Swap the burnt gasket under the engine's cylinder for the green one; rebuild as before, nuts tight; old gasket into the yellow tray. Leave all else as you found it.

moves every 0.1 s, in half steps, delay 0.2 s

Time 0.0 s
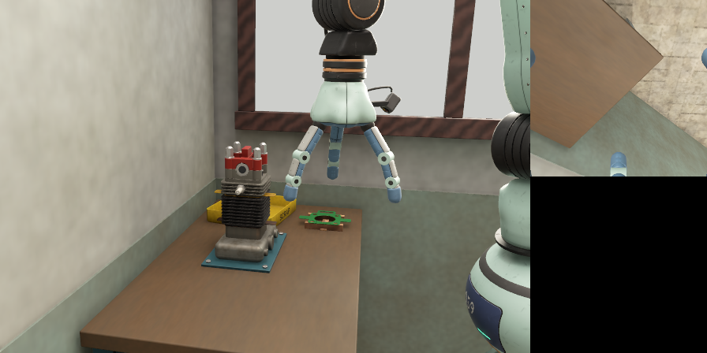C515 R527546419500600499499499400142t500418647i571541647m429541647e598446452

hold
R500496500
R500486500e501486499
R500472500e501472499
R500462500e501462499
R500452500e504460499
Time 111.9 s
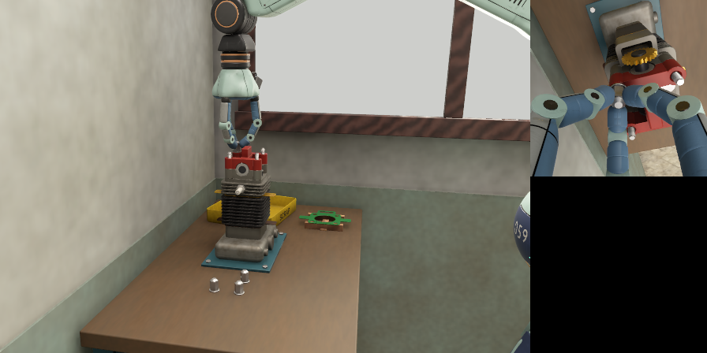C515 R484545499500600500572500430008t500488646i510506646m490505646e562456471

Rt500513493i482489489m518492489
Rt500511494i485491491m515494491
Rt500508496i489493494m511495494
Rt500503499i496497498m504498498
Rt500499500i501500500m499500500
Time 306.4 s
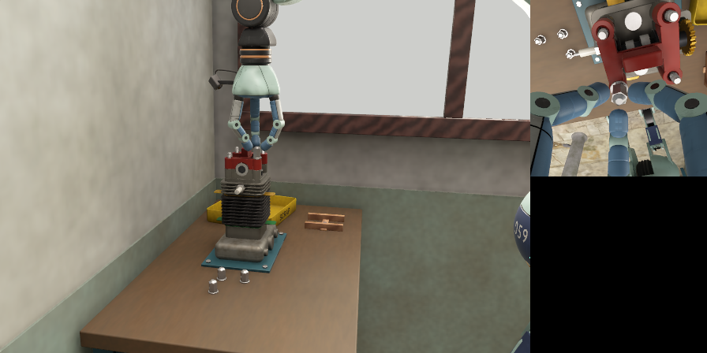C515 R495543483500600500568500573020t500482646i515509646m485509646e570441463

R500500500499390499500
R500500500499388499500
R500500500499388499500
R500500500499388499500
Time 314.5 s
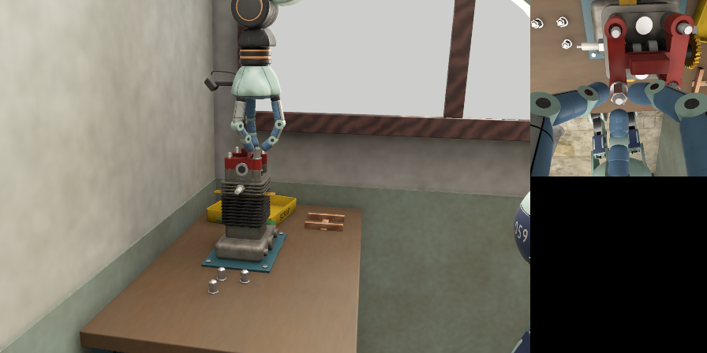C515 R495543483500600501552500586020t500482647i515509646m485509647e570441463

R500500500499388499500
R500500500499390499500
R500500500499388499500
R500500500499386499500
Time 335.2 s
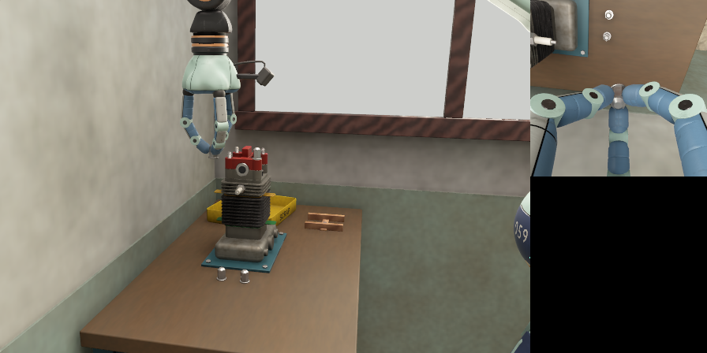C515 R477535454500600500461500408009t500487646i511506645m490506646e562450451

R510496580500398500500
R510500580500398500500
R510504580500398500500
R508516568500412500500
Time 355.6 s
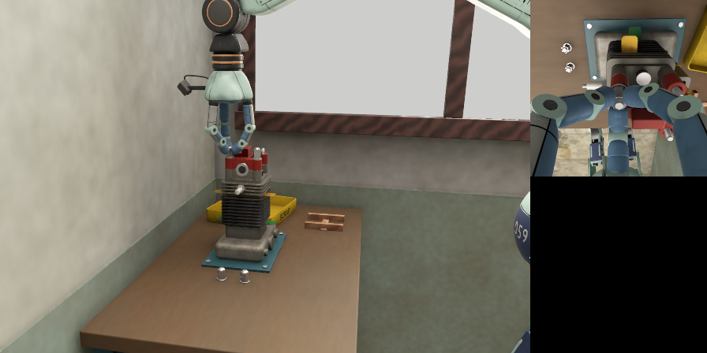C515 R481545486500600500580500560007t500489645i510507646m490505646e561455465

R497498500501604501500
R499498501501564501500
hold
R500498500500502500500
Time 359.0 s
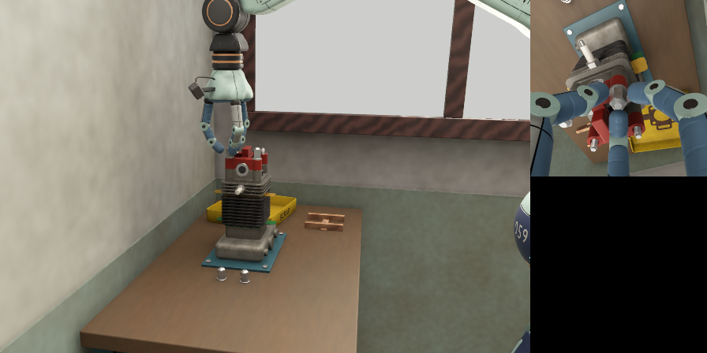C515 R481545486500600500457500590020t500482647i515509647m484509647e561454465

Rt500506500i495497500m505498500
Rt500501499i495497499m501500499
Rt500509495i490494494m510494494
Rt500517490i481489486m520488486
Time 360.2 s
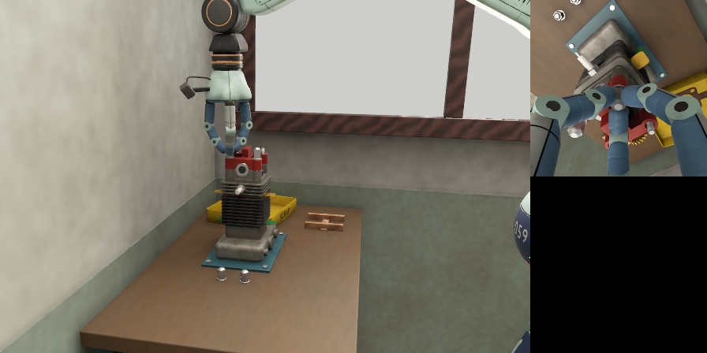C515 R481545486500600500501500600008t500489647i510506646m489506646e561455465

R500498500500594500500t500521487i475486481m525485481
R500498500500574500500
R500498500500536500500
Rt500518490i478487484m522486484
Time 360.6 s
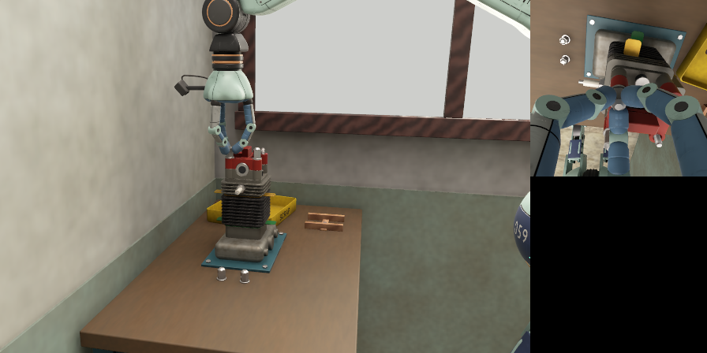C515 R481545486500600500565500576007t500489646i510506646m489507646e561455465

Rt500514492i482490488m518488488
hold
hold
hold
hold
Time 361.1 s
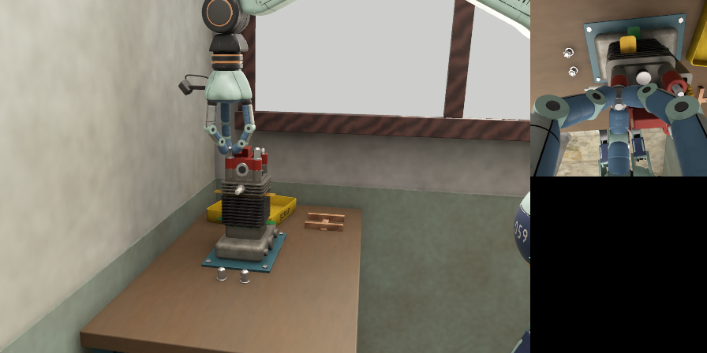C515 R481545486500600500572500569008t500489646i510506646m489507646e561455465

hold
R500498497500516500500
R500498497503534500500
R501498499503558500500t500515491i480489486m519487487
R500498500500582500500t500517490i478487484m521486485
R500498500500590500500t500520489i475487482m523484483
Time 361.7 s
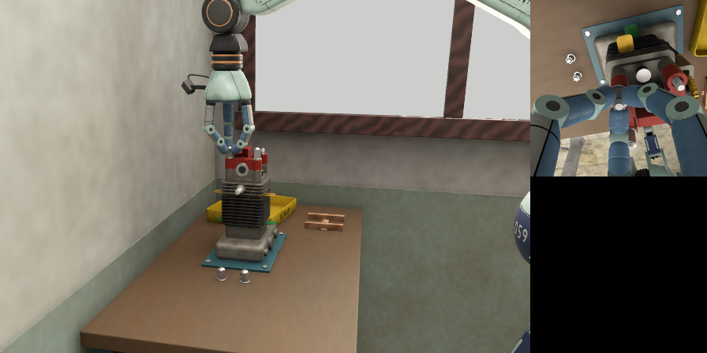C515 R481545486500600501587500549008t500489646i510505646m489507646e561454465

R499498499501584501500t500518490i476488483m521485484
R500498497501554501500t500514492i480491487m516486488
R501498499500520500500t500515492i478491486m516485488
R500498500t500517490i475490483m518483485
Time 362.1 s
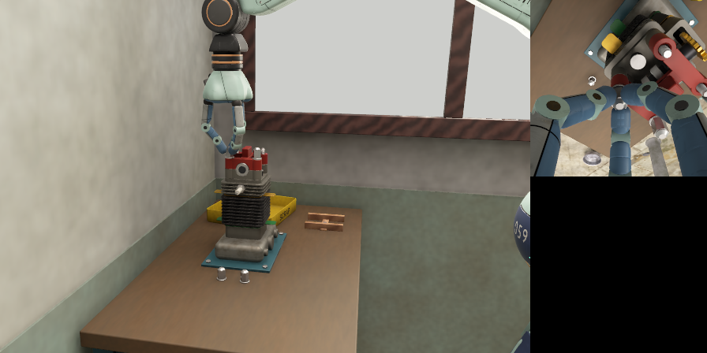C515 R481545486500600500600500496008t500489646i511504646m491508646e561455465

Rt500520489i472490481m520482484
Rt500516492i478491486m517486488
Rt500505497i492497496m506495496
Rt500499500i501500500m499500500
Rt500496500i503501500m497501500
R500498500t500495500i504502500m496502500
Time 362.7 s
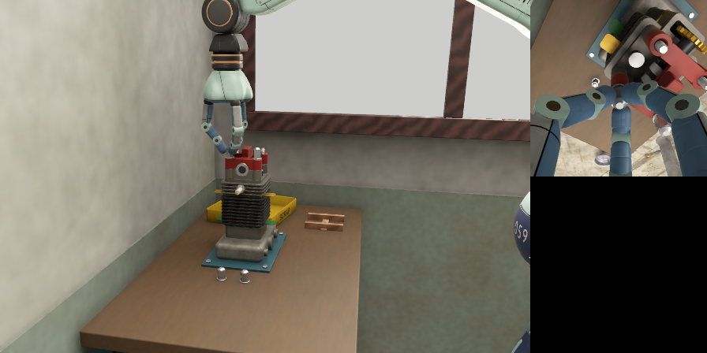C515 R481545486500600500600500492009t500488647i512504647m491509646e561455465

hold
Ri502502500
Rt500499500i500502500m498499500
R500500500500498500500t500499500i500502500
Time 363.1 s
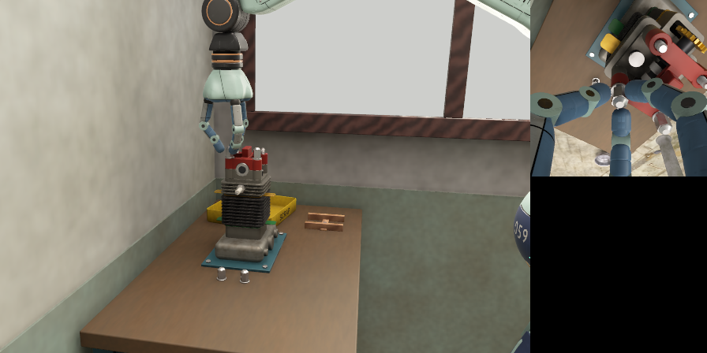C515 R481545486500600500600500492019t500483647i516507647m487511646e561454465

R500498500500486500500i499502500m498499500
R500496500500470500500
R500492500500440500500
R500488500499412499500
R500492500499400499500
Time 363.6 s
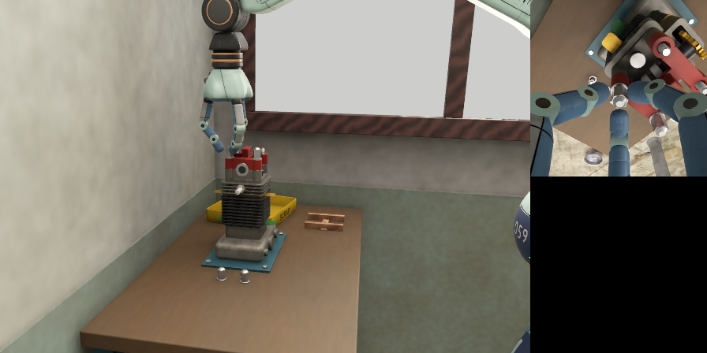C515 R481544486500600500600500510020t500482647i516509647m485509646e561454465

R500498500499396499500
R500500500500396500500
R500500500499398501500
R500502500497396500500
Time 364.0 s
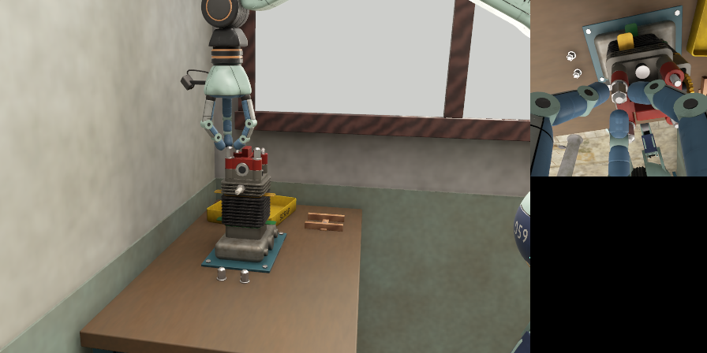C515 R481543486500600500572500569020t500482647i515509647m485509646e561454465

R500506500499396499500
R500510500499396499500
R500510500500404500500
R500506500500440500500
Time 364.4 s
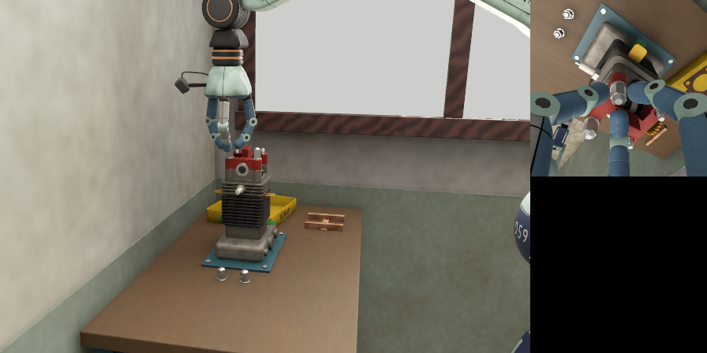C515 R481544486500600500492500600020t500482647i515509647m485509646e561454465

hold
hold
R500500500500500500500
hold
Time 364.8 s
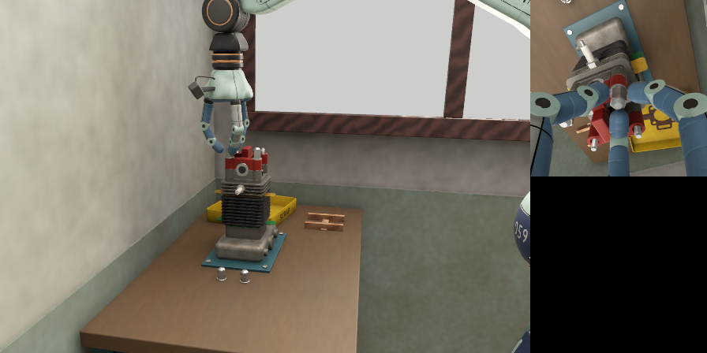C515 R481545486500600500456500590020t500482647i515509647m485509646e561454465

Rt500505500i495497500m503498501
hold
Rt500505500i495497500m504497500
Rt500503500i495497500m505497500
Rt500502499i498499499m502498499
Rt500509495i488493493m512493493
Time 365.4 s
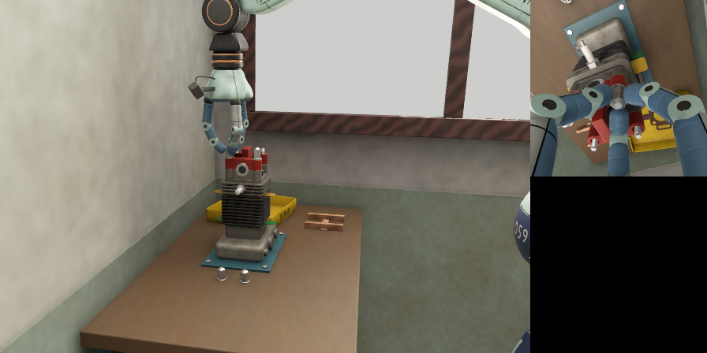C515 R481545486500600500457500590012t500486647i511506648m487508647e561454465

Rt500517490i479488485m521488485
Rt500522487i474485479m526484480
R500500500500502500500i474486480
R500498500500516500500t500520488m524484482
R500498500500536500500i475487481
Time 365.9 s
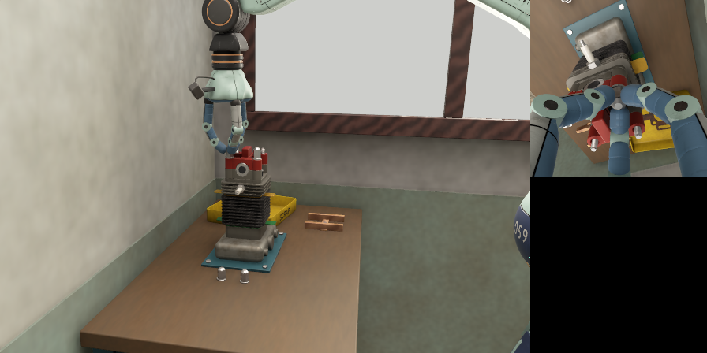C515 R481545486500600500457500590008t500488646i510505646m489507646e561454465

R500498500500562500500
R500498500501584501500
R500498500501592501500t500514492i479494488m515484488
R500498500501590501500t500513493i480497489m513482489
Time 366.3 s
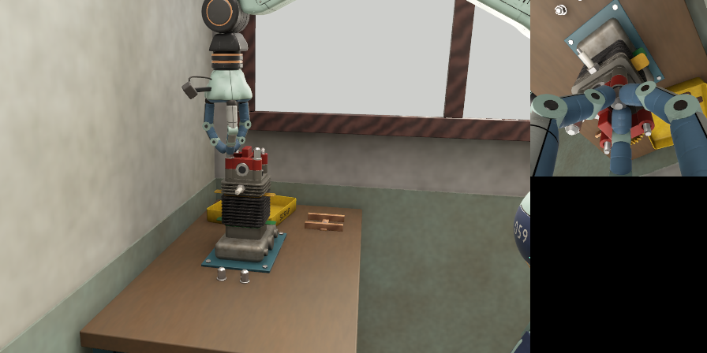C515 R481545486500600500490500600008t500488646i511502646m491510646e561454465

R500498500500554500500i479500489m510479489
R500498500500520500500i478501489m510478489
Rt500515492i475500487m512476487
Rt501517490i472500485m515475484
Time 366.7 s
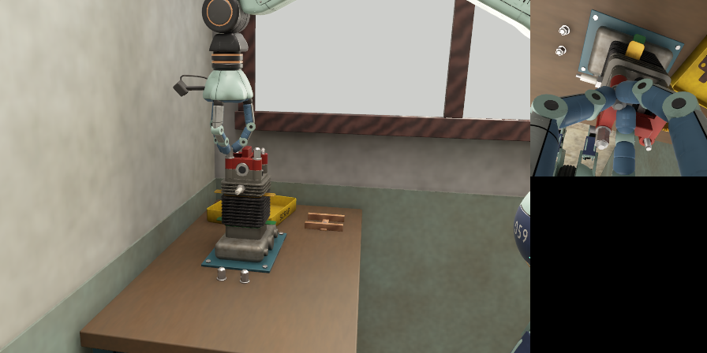C515 R481545486500600500541500591009t500489646i512499645m493512646e561455465

Rt500514492i478496487m516481486
Rt500505498i492500497m505493497
Rt500499500i501501500m499500500
Rt500497500i503503500m497501500
Rt500495500i504503500m495502500
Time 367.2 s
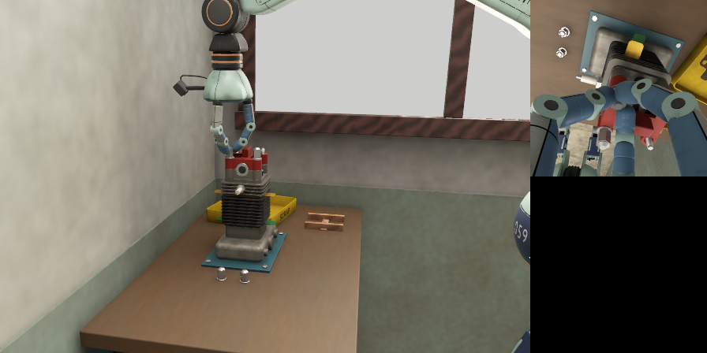C515 R481545486500600500541500591009t500488646i512499645m493512646e561454465

Rt500493500i506508500m492500500
Ri504509501m492498500
Ri502507501m494497500
hold
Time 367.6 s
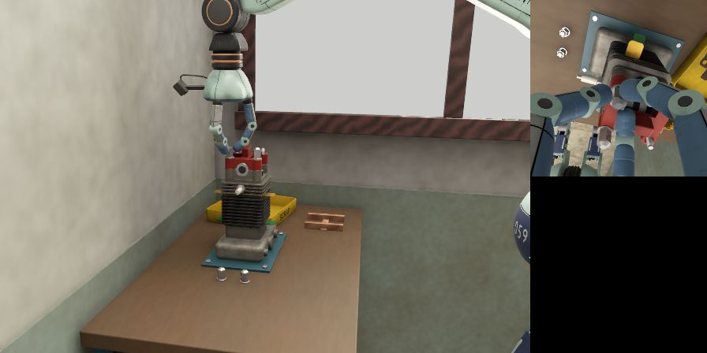C515 R481545486500600500541500591020t500482646i517504645m487513646e561454465

R500496500m499499501
R500488500
R500480500
R501476499i500501500m500499500
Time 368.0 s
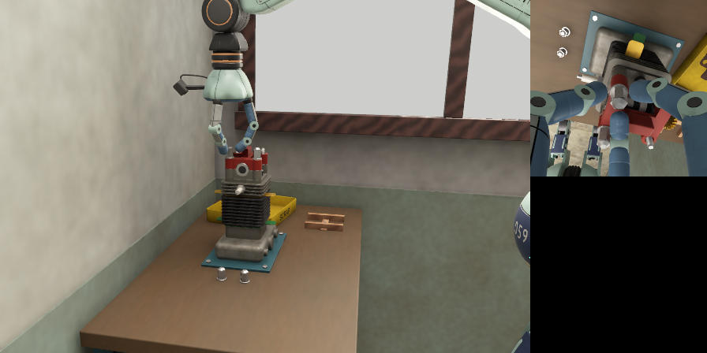C515 R481544486500600500541500591024t500480646i518509646m483511646e561454465

R502464496500492500500t500500501
R504458486500478500500
R512470457500452500500
R521488430499430499500
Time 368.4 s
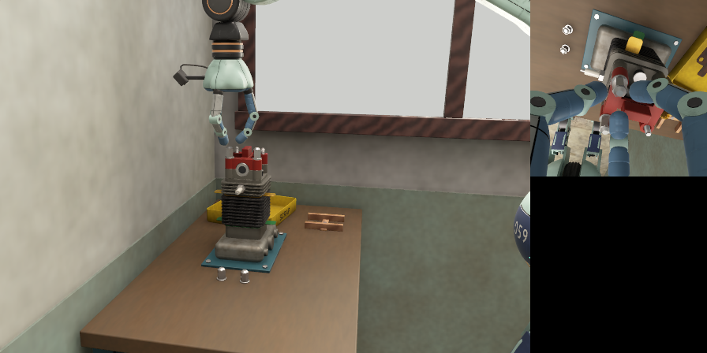C515 R481537485500600500536500593024t500480647i517510646m483510647e563451464

R527500414499416499500
R528512408499408499500
R524536419499406499500
R519562434499406499500
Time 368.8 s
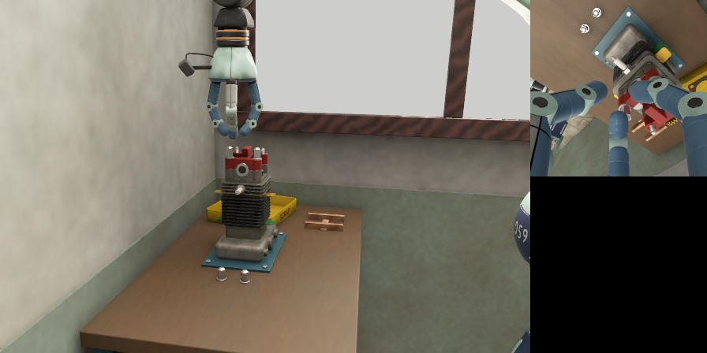C515 R486535469500600500482500598024t500480647i517510646m483510647e567443455

R512582457499406499500
R507592475499406499500
R503598489497406500500
R502598496497406500500
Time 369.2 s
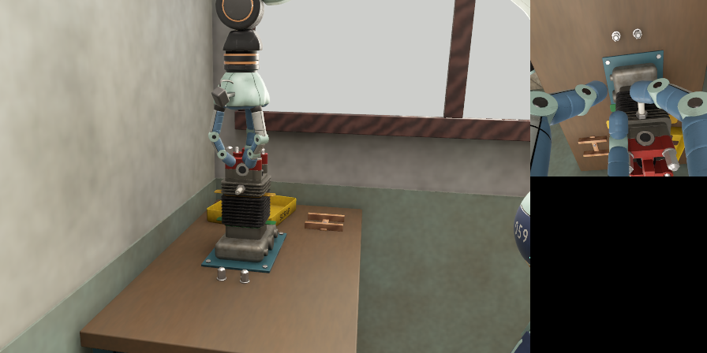C515 R490550457500600500421500561024t500480647i517510646m483510647e564446451

R501598499499406501500
R500596500500410500500
R500588500500432500500
R500572500499458501500
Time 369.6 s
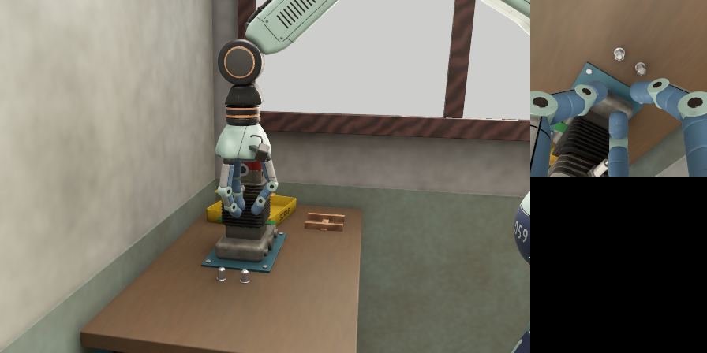C515 R490572456500600500400500495024t500480647i517510646m483510647e557457451

R503558500499478501500
R500542500
R500522500
hold
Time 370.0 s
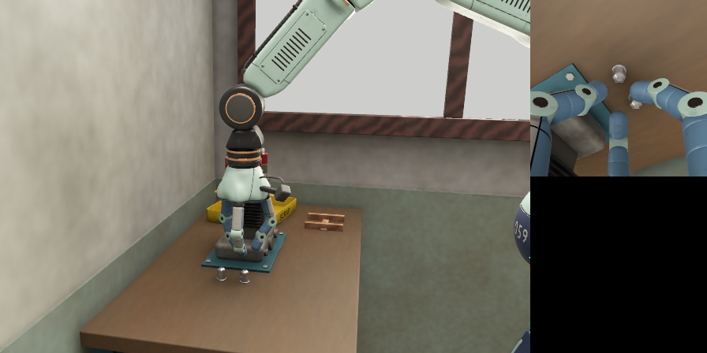C515 R490587456500600500406500467024t500480647i517510646m483510647e553466451

hold
R499518499
R497538500
R497540500
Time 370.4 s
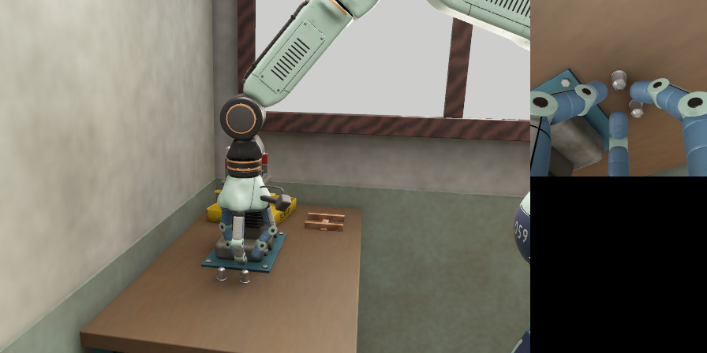C515 R490589456500600500405500467024t500480647i517510646m483510647e552467451

R500532500
R500518500
R500506500
hold
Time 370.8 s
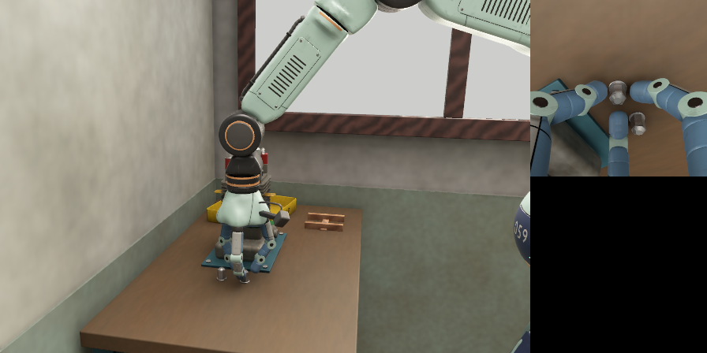C515 R490597455500600500405500467024t500480647i517510646m483510647e550473452

hold
Rt500506500i496498500m504498500
hold
Rt500506499m504497500
Rt500506500i496498500m505497500
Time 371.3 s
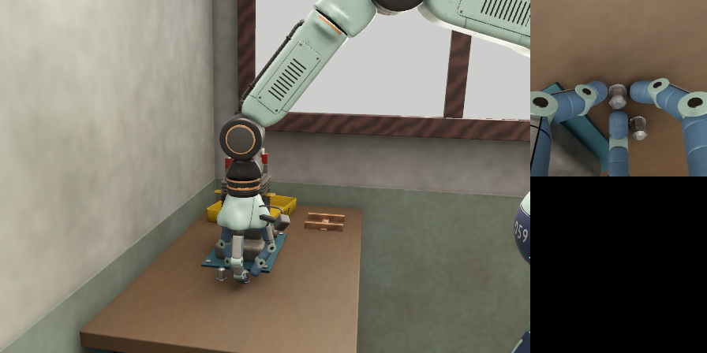C515 R490598455500600500405500467020t500483647i516509646m484509647e550473452

Rt500506500i496498500
Ri496498500m505497500
Rt500502499i498499499m503498499
Rt500506496i493495496m508495495
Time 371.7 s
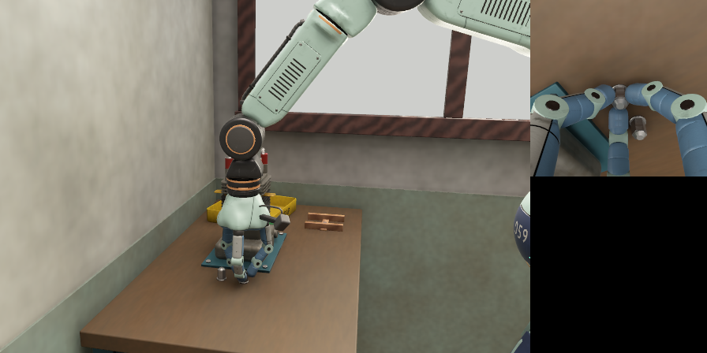C515 R490598455500600500405500467011t500489648i513508647m488507647e551473452

Rt500510494i488492492m513492491
Rt500512494i486492492m514491491
Rt500511494
R500496500m513492492
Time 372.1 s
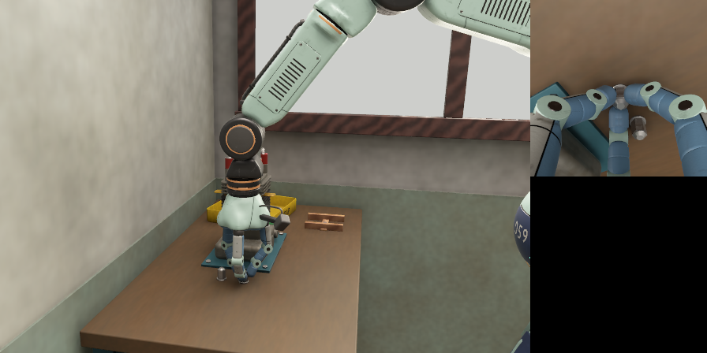C515 R490598455500600500405500467009t500489647i512507646m489506646e550473452

R500490500
R500482500
R500476500
R500468500
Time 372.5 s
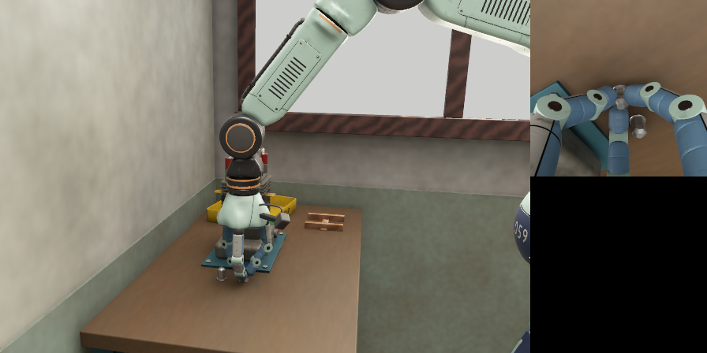C515 R490596455500600500405500467008t500490646i512507646m489506646e551471452

R500466500
R500476500
R500492500501500499500
hold
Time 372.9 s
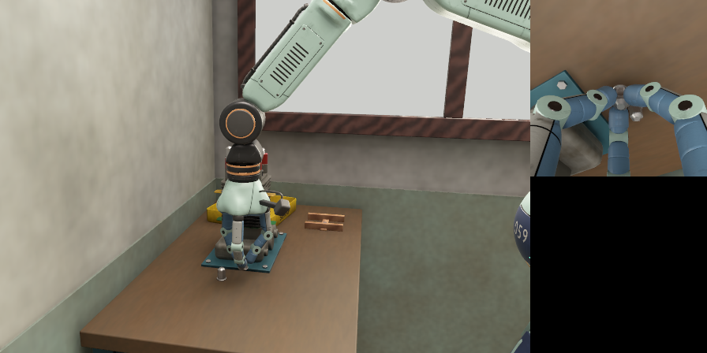C515 R490589455500600500405500467008t500490646i512507646m489506646e553466451

hold
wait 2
R500502500
hold
hold
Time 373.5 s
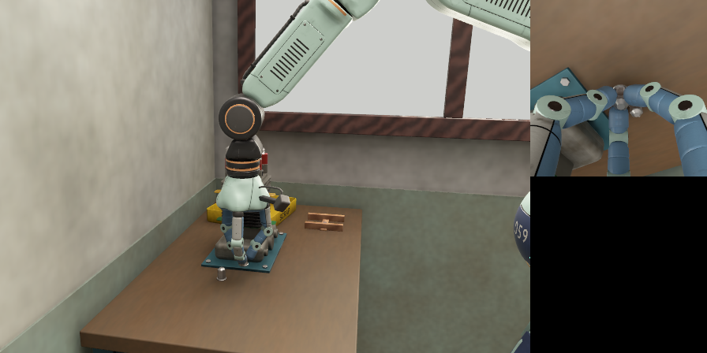C515 R490589455500600500405500467008t500490646i512507646m489506646e553467451

hold
R500470500
R500440500
R500418500
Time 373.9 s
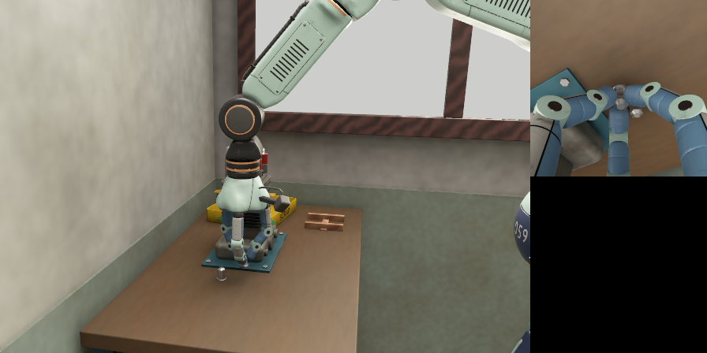C515 R490587455500600500405500467008t500490646i512507646m489506646e553465451

R500408500
R500400500500494500500
R500398500500482500500
R500398503499448499500
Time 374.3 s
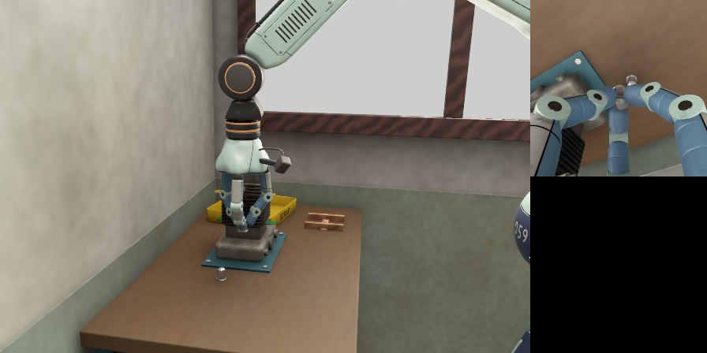C515 R490567455500600500406500466008t500490646i512507646m489506646e560453451

R501402507499414499500
R503410519499400499500
R505416533500398497500
R510430556501396499500
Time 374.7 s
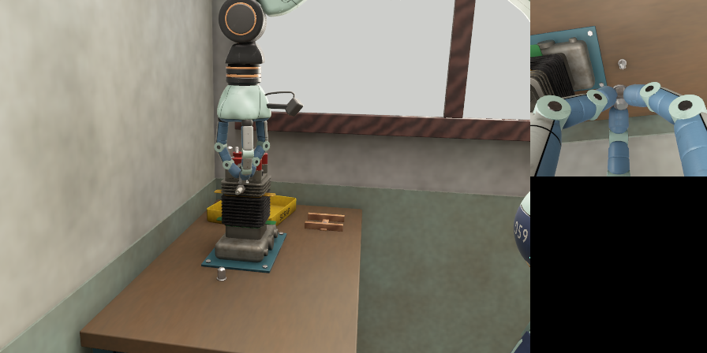C515 R490545457499600500439499421008t500490646i512507646m489506646e567442451

R513450574500398500500
R516472587499398499500
R516490593500398497500
R516498596500396497500
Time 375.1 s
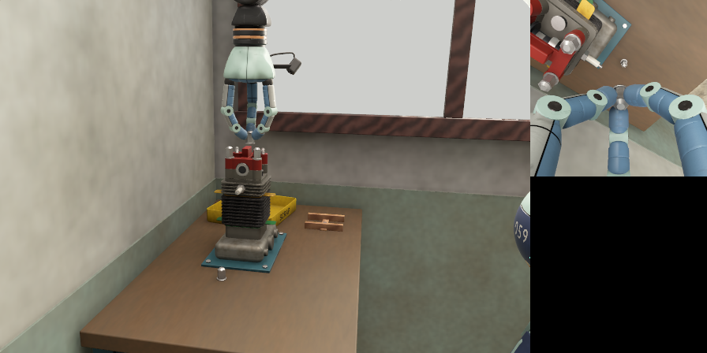C515 R493533472499600500512500401008t500490646i512507646m489506646e572438458

R516504590500400500500
R514516573500418500500
R512526556500438500500
R505530533500466500500
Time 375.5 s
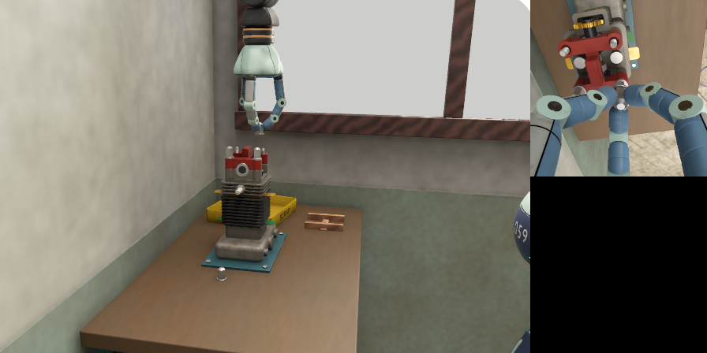C515 R497535492500600500574500433008t500490646i512507646m489506646e573439466

R502528517500488500500
R501518507
hold
hold
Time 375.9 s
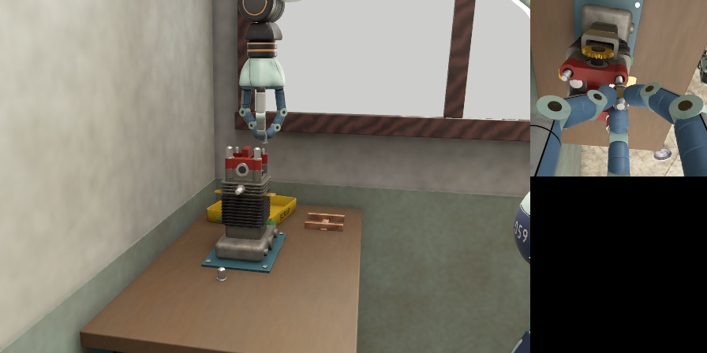C515 R497540497500600500584500446008t500490646i512507646m489506646e571442469

hold
R499504499
R499510499
R499512499
R500510500
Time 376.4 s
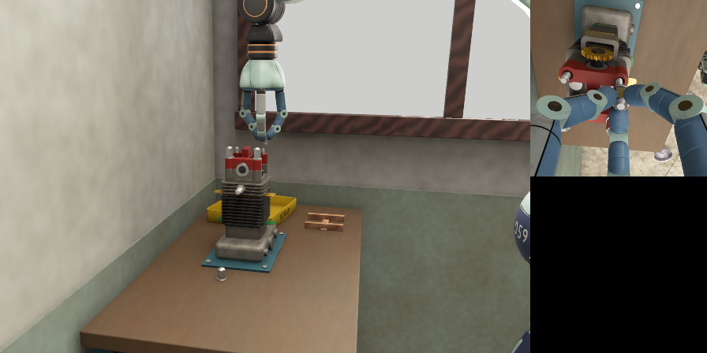C515 R497541497500600500584500445008t500490646i512507646m489506646e571442469

R500508500
R500508500
R500510500
R500510500
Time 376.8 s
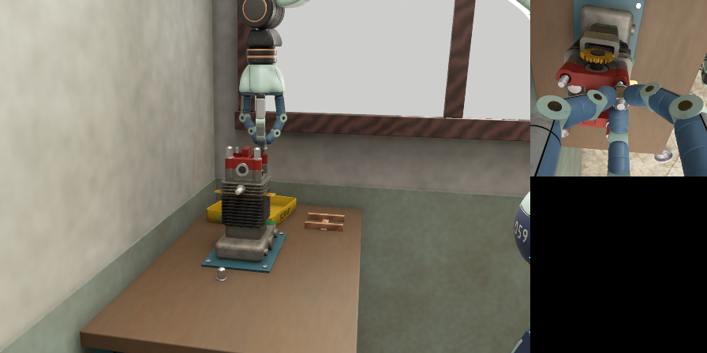C515 R497543497500600500584500445008t500490646i512507646m489506646e570443469

R500506500t500506497i491495495m509494495
hold
R500500497t500508496i489494494m510494494
Rt500510495i487494493m511493493
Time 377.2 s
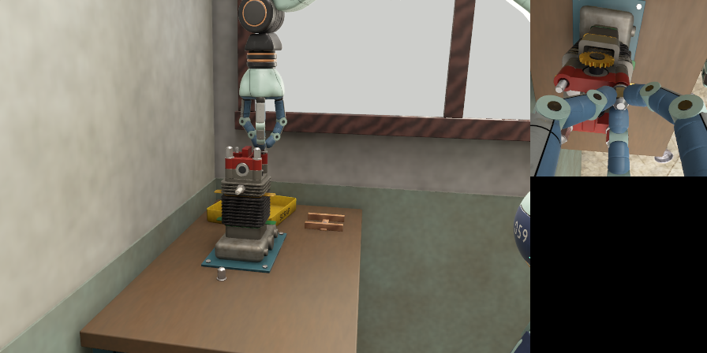C515 R497544497500600500584500445009t500489647i512507646m489506646e570443469

R499500499500502500500t500511495i486493492m513493493
R500500497501520501500
R500502497501542501500
R499502499500574500500m512492493
R499504499500602500500
